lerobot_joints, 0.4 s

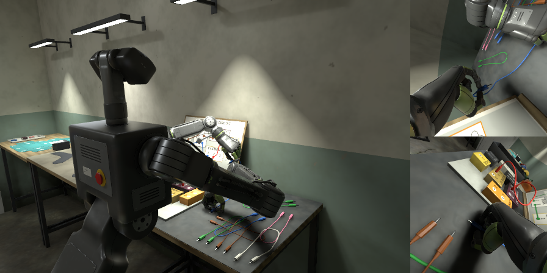R joints 56 26 -73 87 87 -63 -50, 432 -5 -5, 0 0 -100, -17 99 0, 12, tips 17 28 106, 17 66 107, 6 43 74, -10 40 66, -22 39 59. L joints 75 16 -59 55 89 -68 -79, 647 36 159, 42 -7 -91, 18 98 0, 0, tips 19 -35 106, 23 -55 108, 7 -45 63, -10 -43 56, -22 -42 51. Torso joints 405. Base. Camera -386 -730 564, 72 67 -21, 67 -74 -4
{"right_j1.pos": 56.2, "right_j2.pos": 25.9, "right_j3.pos": -72.7, "right_j4.pos": 87.3, "right_j5.pos": 87.3, "right_j6.pos": -63.4, "right_j7.pos": -49.8, "right_grip.pos": 13, "right_thumb_x.pos": 16.9, "right_thumb_y.pos": 27.6, "right_thumb_z.pos": 106.4, "right_index_x.pos": 17.4, "right_index_y.pos": 66.0, "right_index_z.pos": 107.2, "right_middle_x.pos": 6.4, "right_middle_y.pos": 43.4, "right_middle_z.pos": 74.0, "right_ring_x.pos": -10.0, "right_ring_y.pos": 40.2, "right_ring_z.pos": 66.1, "right_little_x.pos": -21.7, "right_little_y.pos": 39.5, "right_little_z.pos": 59.1, "left_j1.pos": 74.6, "left_j2.pos": 15.9, "left_j3.pos": -58.7, "left_j4.pos": 55.4, "left_j5.pos": 89.5, "left_j6.pos": -68.2, "left_j7.pos": -79.0, "left_grip.pos": 0, "left_thumb_x.pos": 19.1, "left_thumb_y.pos": -34.7, "left_thumb_z.pos": 106.5, "left_index_x.pos": 23.1, "left_index_y.pos": -54.7, "left_index_z.pos": 108.2, "left_middle_x.pos": 6.6, "left_middle_y.pos": -44.8, "left_middle_z.pos": 62.7, "left_ring_x.pos": -9.9, "left_ring_y.pos": -42.8, "left_ring_z.pos": 55.6, "left_little_x.pos": -21.9, "left_little_y.pos": -42.1, "left_little_z.pos": 50.9, "t1.pos": 404.8, "forward.pos": 0.0, "left.pos": 0.0, "turn_left.pos": 0.0}

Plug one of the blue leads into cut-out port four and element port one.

{"right_j1.pos": 55.8, "right_j2.pos": 25.8, "right_j3.pos": -72.8, "right_j4.pos": 86.6, "right_j5.pos": 87.1, "right_j6.pos": -63.1, "right_j7.pos": -50.5, "right_grip.pos": 13, "right_thumb_x.pos": 17.4, "right_thumb_y.pos": 27.1, "right_thumb_z.pos": 106.5, "right_index_x.pos": 17.3, "right_index_y.pos": 66.0, "right_index_z.pos": 107.4, "right_middle_x.pos": 6.3, "right_middle_y.pos": 43.5, "right_middle_z.pos": 74.2, "right_ring_x.pos": -10.0, "right_ring_y.pos": 40.2, "right_ring_z.pos": 66.2, "right_little_x.pos": -21.7, "right_little_y.pos": 39.6, "right_little_z.pos": 59.0, "left_j1.pos": 74.6, "left_j2.pos": 15.8, "left_j3.pos": -58.7, "left_j4.pos": 55.1, "left_j5.pos": 89.5, "left_j6.pos": -68.2, "left_j7.pos": -79.2, "left_grip.pos": 0, "left_thumb_x.pos": 21.2, "left_thumb_y.pos": -43.8, "left_thumb_z.pos": 102.3, "left_index_x.pos": 21.0, "left_index_y.pos": -45.0, "left_index_z.pos": 101.4, "left_middle_x.pos": 6.6, "left_middle_y.pos": -44.8, "left_middle_z.pos": 62.6, "left_ring_x.pos": -10.0, "left_ring_y.pos": -43.0, "left_ring_z.pos": 55.3, "left_little_x.pos": -21.4, "left_little_y.pos": -41.7, "left_little_z.pos": 51.3, "t1.pos": 404.8, "forward.pos": 0.1, "left.pos": 0.0, "turn_left.pos": 0.0}
